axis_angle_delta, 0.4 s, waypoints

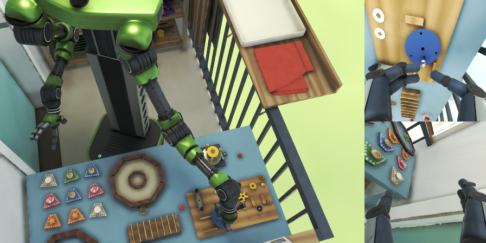R 392 -169 153, 99 7 -15, 16 -26 95, 126, tips 0 -75 146, 12 74 147, -12 74 147. L 489 715 92, 1 -12 -99, 82 56 -6, 18, tips 0 18 129, 12 -17 131, -12 -17 131. Base. Camera 851 584 1674, -44 -9 -89, -27 96 3

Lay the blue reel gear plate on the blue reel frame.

right position: 0.0 0.0 0.0; rotation: 0.92 0.39 -0.06 0.1; thumb: 0.0 0.0 0.0; index: 0.0 0.0 0.0; middle: 0.0 0.0 0.0
left position: -0.1 -0.5 -6.7; gripper: 1.8; thumb: 0.0 0.0 0.0; index: 0.0 0.0 0.0; middle: 0.0 0.0 0.0
base: 0.0 0.0 0.0
